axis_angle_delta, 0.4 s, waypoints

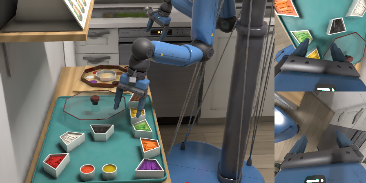R 359 -275 916, 35 -8 -93, 81 -48 34, 94. L 292 499 876, 19 18 -97, 98 -11 17, 75. Base. Camera -9 1533 1479, 22 -87 -44, -97 -25 0

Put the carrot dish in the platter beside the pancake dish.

right position: 0.0 0.0 0.0
left position: -9.3 9.4 -1.6; rotation: -0.43 0.27 0.86 27.5
base: 0.0 0.0 0.0
